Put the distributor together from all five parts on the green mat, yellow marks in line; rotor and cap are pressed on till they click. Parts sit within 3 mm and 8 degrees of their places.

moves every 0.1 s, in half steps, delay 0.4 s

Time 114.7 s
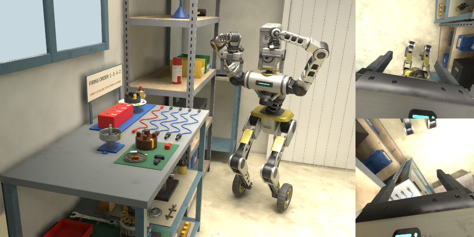C518 R586600778500600500582500442110e572561847 L641591759500600500418500558110e709559759

hold
B500500504
B501500513
B502500526
R501500499 L501500499 B502500540
B503500552
L503500500 B503500561
R501500499 B504500568
R501500499 B504500573
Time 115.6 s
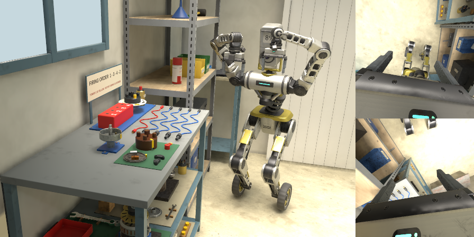C518 R589600773500600500585500447110e572561843 L645591757500600500415500553110e712559760

B505501577
B504501577
B504500575
B504500570
B504500562
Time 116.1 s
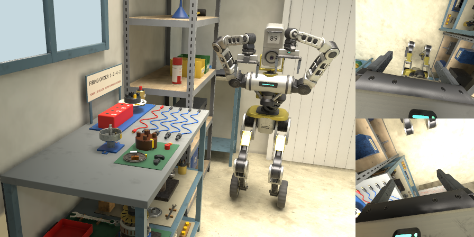C518 R607600755500600500595500469110e573561820 L665591753500600500405500531110e729559771

B503500553
B502500543
B502500531
R497500500 B501500517
L497500500 B501500505
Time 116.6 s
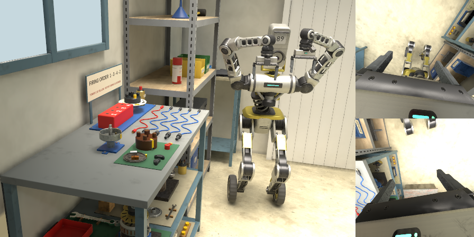C518 R630600741500600501600500494110e581561794 L686591754500600500400500506110e744559789

L497500500 B505500498
B511500495
B517500493
B522500491
B528500489
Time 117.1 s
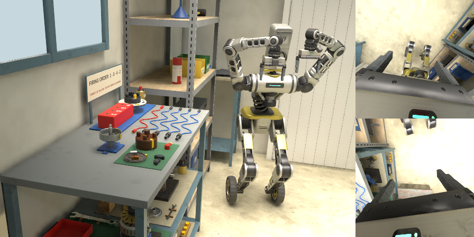C518 R637600738500600500600500502110e585561785 L692590756500600500400500498110e748559796

B534500486
B540499484
B545499482
B549499481
B553499479
